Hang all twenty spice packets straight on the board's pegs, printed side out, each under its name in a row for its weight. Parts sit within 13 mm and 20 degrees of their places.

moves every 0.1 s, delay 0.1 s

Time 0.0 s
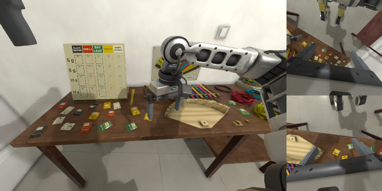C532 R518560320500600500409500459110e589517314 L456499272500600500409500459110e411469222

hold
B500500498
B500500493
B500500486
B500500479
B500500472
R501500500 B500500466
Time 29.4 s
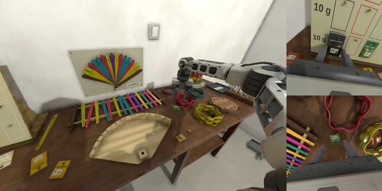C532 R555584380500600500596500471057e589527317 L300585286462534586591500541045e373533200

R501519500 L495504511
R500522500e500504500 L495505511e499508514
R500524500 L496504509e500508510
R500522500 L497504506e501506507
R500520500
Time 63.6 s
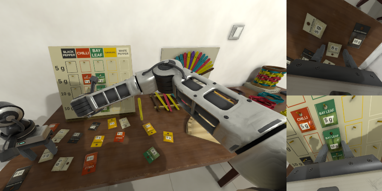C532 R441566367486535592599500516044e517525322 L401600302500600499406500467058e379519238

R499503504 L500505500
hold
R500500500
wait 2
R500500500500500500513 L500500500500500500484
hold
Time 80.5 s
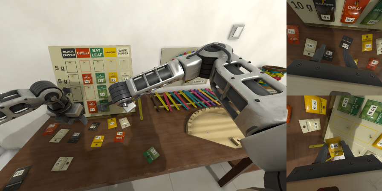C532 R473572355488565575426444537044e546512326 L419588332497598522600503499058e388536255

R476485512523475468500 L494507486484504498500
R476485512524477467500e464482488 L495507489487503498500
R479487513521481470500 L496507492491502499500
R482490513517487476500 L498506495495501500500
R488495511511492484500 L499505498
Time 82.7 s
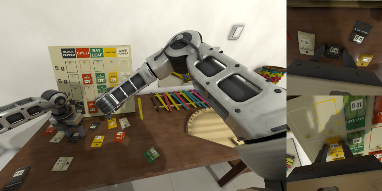C532 R458567371485534593401500484044e525507321 L417602326500600500600500493058e391541258

hold
hold
hold
L500498500
L500493500
L500485501501502500500
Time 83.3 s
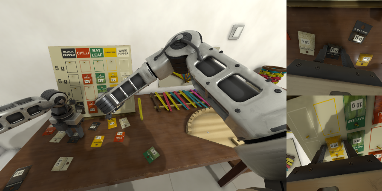C532 R458567371485534593401500484058e526507320 L417601326500600500600500493044e391540258

L499477502502505501500
L498471506505513502500
L498469511509524503500e495481496
L496468516513533506500e494482494
L495467520515539509500
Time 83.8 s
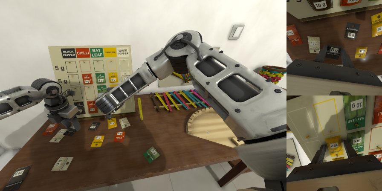C532 R458567371485534593401500484058e525507320 L416586330498599512594506466044e389532256

R500499498 L495467521516542512500
R501498495 L495468521516543516500
R501496488 L495467521515542519500
R502494481499501500500 L495467522515540522500
R500498474493501500500 L495468522514538524500
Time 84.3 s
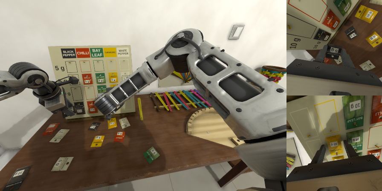C532 R458566368485534593401500484058e526505320 L413568341492589544537544418044e386526252

R497505467485500499500 L494468521514537527500
R493514463477501498500 L494468521513536530500
R488523459468502497500 L495467521513533532500
R485529456462503497500 L495467521513531534500
R484530455461503497500 L495468521512529536500
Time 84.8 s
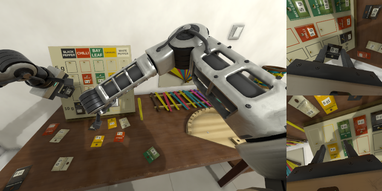C532 R454573348489570571401497488058e525506320 L410550353488568572452560436044e385521249

R484530455461503496500 L495468521512526538500
R485530457461503495500 L495468522512523540500e502487498
R487528463467503496500 L495471521511519537500
R490525471475502497500 L496478519508514530500
R494519481484501498500 L497487516505509521500
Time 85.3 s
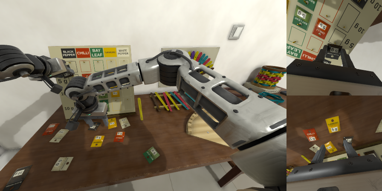C532 R446588325498599511400499495058e518522321 L408533365486540590403514478044e386516250

R497511492492501499500 L498494511503504511500
R499505498 L499499506
L499500502
L499500500500500500500
hold
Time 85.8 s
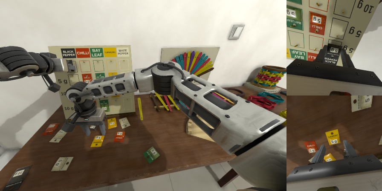C532 R445593322500600500400500497058e516525321 L407531369485535593401500484044e388516251

hold
R501508501500499500500 L499501504
R501516502 L498502509
R501518502 L498505512
R500516500 L498505512
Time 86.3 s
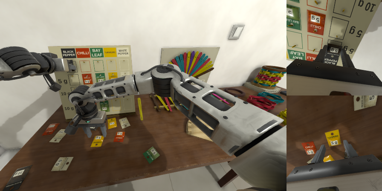C532 R445598322500600500400500496058e516528321 L406532372485535593401500485044e389516254

R500512500 L498504510
R500507500 L500504507
R500503500
hold
hold
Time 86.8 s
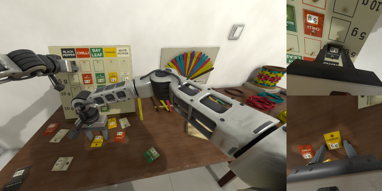C532 R445602322500600500400500496058e516530321 L406533376485535593401500484044e391517256

R500500500500500499483 L500500500500500500514
hold
hold
L500500500
hold
R500497500 L500498496
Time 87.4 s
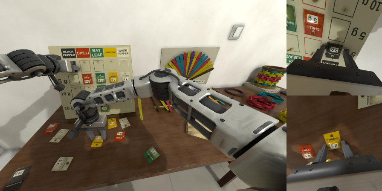C532 R445602322500600500400500496044e515530321 L406533376485535593401500484058e391517256

R500493500 L501496491
R500486500501501501500 L502494483500499498500
R500481501502503501500 L502496478500498495500
R501476505503509501500 L498503477499494486500
R502474510506516501500 L493512480497490477500
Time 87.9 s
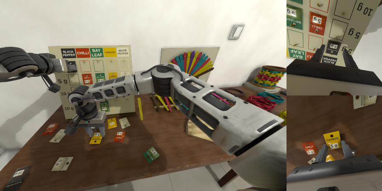C532 R445593323499600503400499502044e517525321 L406532366485537592403510480058e386517250

R503474515509524503500 L489521484495486468500
R504474519511530505500 L486526486495482462500
R505474521513534508500e509474498 L485529487495479460500
R505474521513535510500 L485530487494477461500
R505474522513535512500 L485529487494475462500
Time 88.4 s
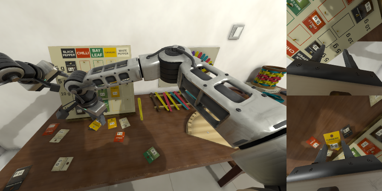C532 R448579333496597526418482554044e521512321 L398546358486556582443563447058e382525246

R505475522512535514500 L485529488494473463500
R505474522512534516500 L485529488494472465500
R505474522512533517500 L485529487494470466500e498509497
R504474522512532519500 L485529487494468467500e499506499
R505474522511531521500 L485529487493467469500e499509499
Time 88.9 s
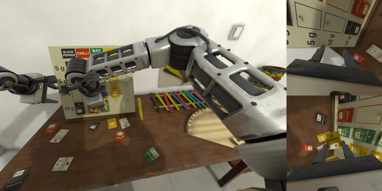C532 R450564346492585552476448582044e526503319 L390562351488573567528567431058e381531244

R505474522511530523500 L486529487493466471500e500510502
R505474522511529525500 L486529488493465472500
R505475521510527527500 L485530488493463473500
R505474521510526528500 L485529487492462475500
R505474522510525529500e506493499 L485528487492462478500
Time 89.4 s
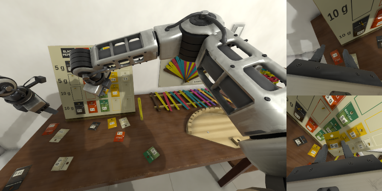C532 R453550358488568573546439564044e531498318 L382578344492587548591526469058e382536246

R504474522510523530500 L486528488492462480500
R505474522509521532500 L489526490494468485500
R505475522509520533500 L492523493495477490500
R505476521509517532500 L495515496497487495500
R504479521508514530500 L498509499499495498500
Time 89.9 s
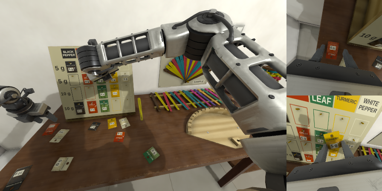C532 R456536370486545588593475528044e535499319 L376592339494594534598500518058e384540248

R502484518506510524500
R501490515504507517500 L500501500
R500496510503503509500
R500500506501501503500
R500501503
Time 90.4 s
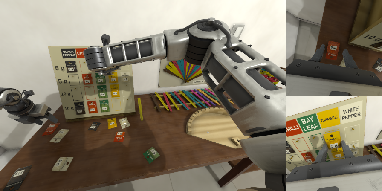C532 R457531377485534593599500516044e536502321 L376593339494594534598500518058e384541248

hold
hold
R499502504 L500507499
R499504508 L499515499500499500500
R499505511 L499518499
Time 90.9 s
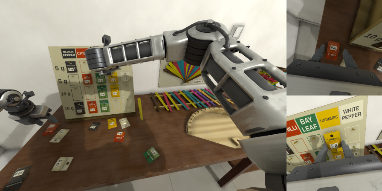C532 R456532379485534593599500516044e536502321 L376596339493594534598500519058e384542248

R498505512 L500516500
R498505510 L501511500
R499504507 L500507500
L500503500
hold
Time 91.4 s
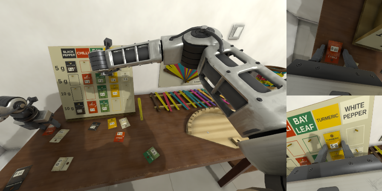C532 R456534383485534593599500516044e535505322 L376601339493594534598500519058e384544248

R500500500
hold
R500500500500500500513 L500500500499500500483
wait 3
L500499500
R500499498 L500495500
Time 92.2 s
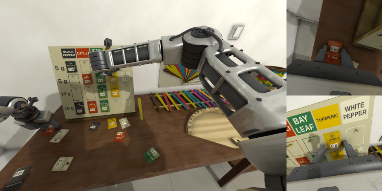C532 R456534383485534593599500516057e535505322 L376601339493594533598500519045e384544249

R501498495 L500489500501501500500
R502496491e501493497 L502481501501504501500
R502496487499500500500 L504475501501509503500
R503498483498500500500 L510474502502519508500
R505502481497500499500 L516475503503530513500
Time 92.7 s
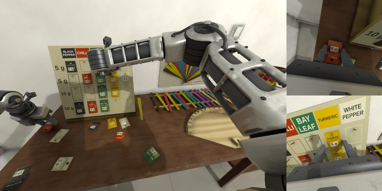C532 R456533379485535592599500516057e536502321 L378592339493593536600504508045e383540247

R505510480494499497500 L521478504503538517500
R506519481491498496500 L523479505503542520500
R508529484487497496500 L524480506504543522500
R509535485485496495500 L525481507504542523500
R508538484484495494500e510508505 L526483508503541525500
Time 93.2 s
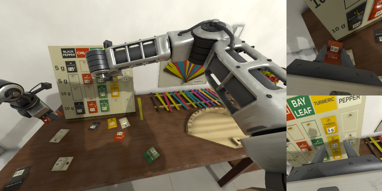C532 R460543368484551584598497520057e541503322 L390580342491587548571539441045e381536245

R508540484484494494500e509509505 L526483508503541526500
R509540484484495495500e509511505 L526483509503541527500
R509540484484495495500 L527484510503540528500
R508539485484494495500 L527486510502538529500
R508539484483494495500 L527487511502537530500e506487509
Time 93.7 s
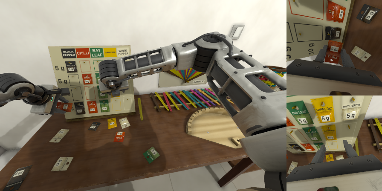C532 R465565360483575563595495532057e545510325 L404571347490579560486559420045e383531247

R509539484484494495500 L527487512502537532500e507487510
R508538485485494496500 L527488512503536533500e509486512
R508536487486495497500 L527491513502534533500e511487514
R507532489488496497500 L526492514502532533500
R504524492492496498500 L522495515502527529500
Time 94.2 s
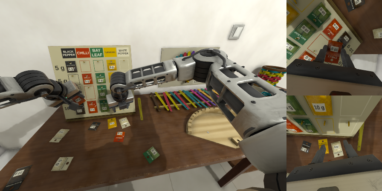C532 R469585351484591537590498543057e548520328 L419564353488569571413527459045e388523254

R502518495495497499500 L515498515501520522500
R502511498 L508500512501511512500
R501505500499500500500 L503502507500504505500
L500501503
hold
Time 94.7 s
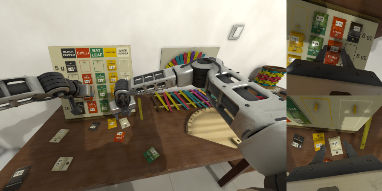C532 R470592349484594530589500546057e549523328 L425564359488565575401500484045e392522259

hold
R500508500500500500495 L500501503501500500500
R500515500 L499502507
R500518500 L498504511501500500500
R500515500 L498505512
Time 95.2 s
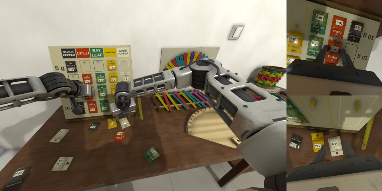C532 R470597349484594530589500546052e548526328 L425565362488564576401500484045e393523260

R500511499 L499504510
R500507500 L499503507
hold
R500501500 L500501501
hold
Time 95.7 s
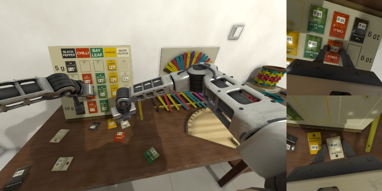C532 R470601350484594530589500546052e548527329 L424566366488564576401500484045e395524262

L500500500
R500500500500500500489 L500500500500500500513
hold
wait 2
L500500499
R500496500 L500499496
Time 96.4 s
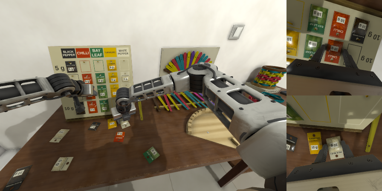C532 R470601349484594530589500546044e548527329 L425567366488564576401500484058e395524262

R500491500 L501497492
R500483500501498499500 L502495486499500500500
R501477501503494498500e502483498 L504496479497501500500
R501477503506485495500 L505503475490503501500
R502479505509476491500 L506514473481504502500
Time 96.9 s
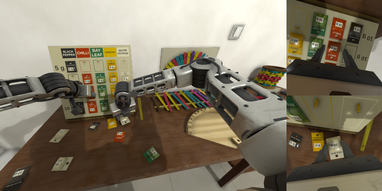C532 R471592350484593533583494556044e549521328 L426565357489569572401499486058e391521258

R503482507512468487500 L507527473472506502500
R503484508514463484500 L508537473465509501500
R503485508515462482500 L509541473463511499500
R503485508515462480500 L509540475464511497500
R503484508515462479500e498481495 L507534480471509497500
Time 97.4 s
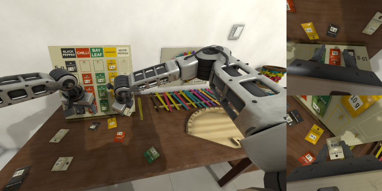C532 R472582354486587547523457587044e549513326 L430584342497598519400496506058e400524267

R503485508515463478500 L505527486480507498500
R502485507515464477500 L502517492490504499500
R503485508515465475500 L501509497
R503484508514465474500 L500503500499500500500
R503484508514466473500
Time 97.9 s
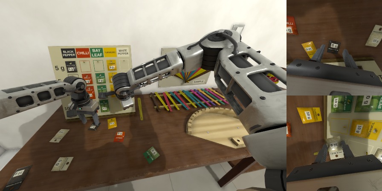C532 R474574359486578560444444561044e549504323 L432593338500600500401500513058e406529271

R503485508514467471500e495480491
R503485508514468470500
R503485508514470470500e499490495
R503486508513472471500e500495497
R502490509510478476500e500498499
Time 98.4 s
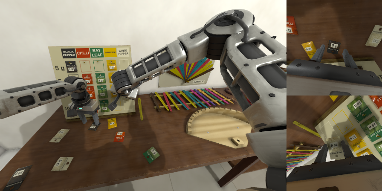C532 R476566363488568572402481501044e547497320 L432593338500600500401500513058e406529271

R500494510508484482500e501504502
R500497509505491489500e501506503
R500500506
hold
R500501501500500500500
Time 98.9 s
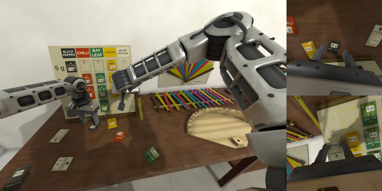C532 R476564367488564576401500485044e547498320 L432593338500600500401500513058e406529271

hold
R500500500
R499500501 L500502500
R499501504500499500500 L500508499
R499503508 L500515499500501499500
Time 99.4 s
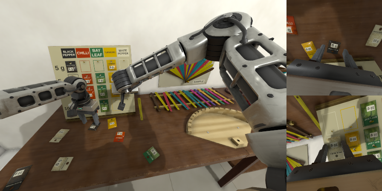C532 R475564368488564576401500484044e547499321 L432594338500600500401500513058e406530271

R499504512 L500517500
R498505513 L500516500
R498505510 L500512500
R499503506 L500507501
R499502503 L500503500
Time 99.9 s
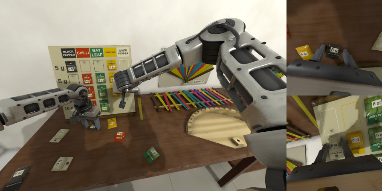C532 R475567373488564576401500484044e546501322 L432602338501600500401501514058e406534272

hold
hold
hold
R500499500500500500514 L500500500501500500484
hold
hold
